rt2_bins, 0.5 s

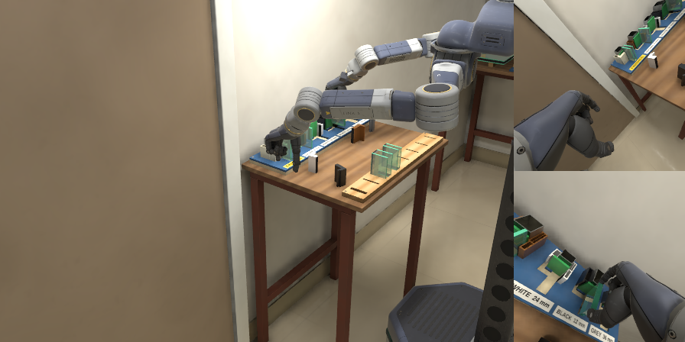R 599 -34 120, 3 -11 -99, 100 -1 3, 33, tips 14 14 124, 15 79 125, 7 45 63, -10 43 56, -22 42 51. L 389 539 180, 0 0 -100, -96 26 0, 43, tips 15 -7 125, 15 -86 125, 6 -43 74, -10 -40 66, -21 -39 59. Base. Camera -464 1627 880, 59 -66 -46, -76 -65 -3

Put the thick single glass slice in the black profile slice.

0 132 125 117 124 129 126 208 128 128 128 128 128 128 128 128 128 128 128 128 128 128 128 128 128 128 128 128 128 140 128 128 128 128 128 128 128 128 128 128 128 128 128 128 128 128 128 128
